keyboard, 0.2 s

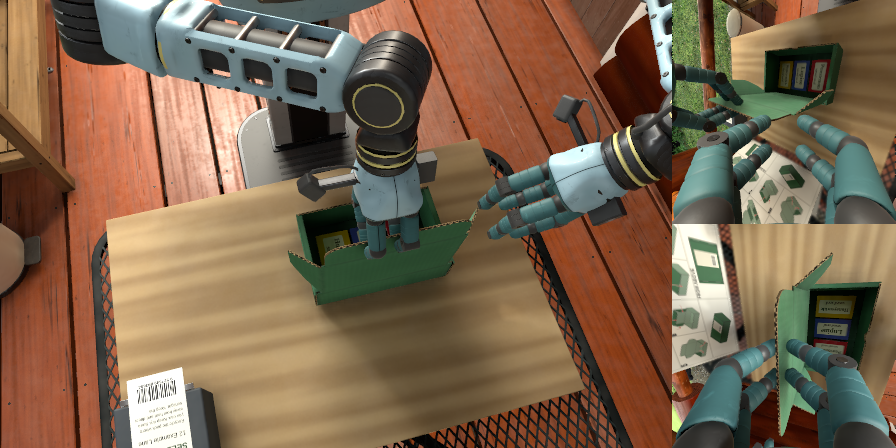R 59 571 228, 6 96 -28, -22 28 93, 4, tips 19 -10 131, 19 10 131, -19 8 131, -19 -9 132. L 202 554 251, -60 79 -6, 76 60 26, 26, tips 19 21 131, 19 -21 131, -19 -21 131, -19 21 131. Base. Camera 1560, 0 92 40, 100 0 0

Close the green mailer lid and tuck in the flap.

R> a4 f9 w13 k11 l3 x3 thumb 0 -3 0 index 0 -1 0 middle 0 3 0 ring 0 -4 0
